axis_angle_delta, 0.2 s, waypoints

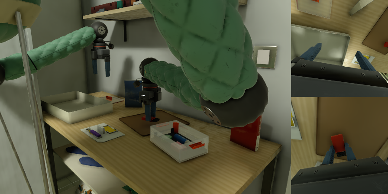R 653 174 785, 1 0 -100, 96 27 1, 33. L 623 509 945, 0 0 -100, 0 -100 0, 110. Camera 54 -447 1097, 65 71 -25, 73 -68 -1

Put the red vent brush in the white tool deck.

right position: -2.9 2.0 0.5; rotation: 0.02 0.03 1.00 33.6; gripper: 2.8
left position: 0.0 0.0 0.0; rotation: 0.62 -0.78 0.02 0.1
